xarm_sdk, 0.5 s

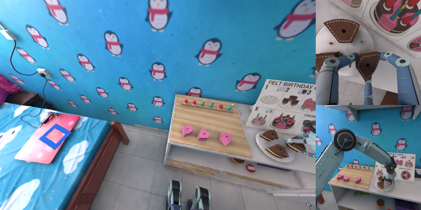R 401 -429 74, 35 -10 -93, -3 -100 9, 53, tips 0 -35 147, 30 17 146, -30 17 146. Base. Camera 58 226 615, 63 14 -77, 21 -98 0
arm.set_servo_cartesian([401.0, -429.0, 73.7, 174.3, -20.6, 0.3])
arm.set_gripper_position(316)
arm.move_thumb(0.0, -34.7, 146.7)
arm.move_index(29.6, 16.8, 146.3)
arm.move_middle(-30.0, 17.2, 145.9)
base.move(0.0, 0.0, 0.0)

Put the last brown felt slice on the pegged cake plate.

arm.set_servo_cartesian([401.6, -428.7, 61.4, 174.3, -20.6, 0.8])
arm.set_gripper_position(226)
arm.move_thumb(0.0, -32.4, 146.2)
arm.move_index(26.8, 14.7, 145.6)
arm.move_middle(-28.3, 16.4, 145.8)
base.move(0.0, 0.2, 0.0)
